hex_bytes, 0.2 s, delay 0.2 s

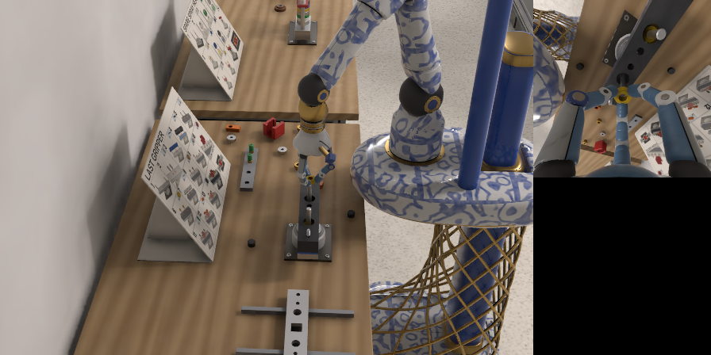R 92 1114 1492, -1 100 0, -100 -1 7, 18, tips 0 -15 146, 15 9 146, -16 9 146. Base. Camera 2142, -1 60 80, 100 2 0

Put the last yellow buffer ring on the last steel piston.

8038068427F3804800FA7800800800800800800800800800800800800
